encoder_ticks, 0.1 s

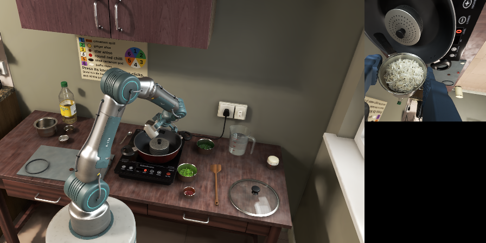R joints 56 21 110 42 64 -125, 416 -301 234, 43 43 -79, -71 70 -1, 82. Torso joints 118. Base. Camera -858 -83 1142, 81 -24 -54, -26 -97 5
2682,2287,3300,2525,2777,623,82,118,0,0,2048

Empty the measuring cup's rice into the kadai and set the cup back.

2736,2331,3297,2615,2858,524,62,118,0,0,2048
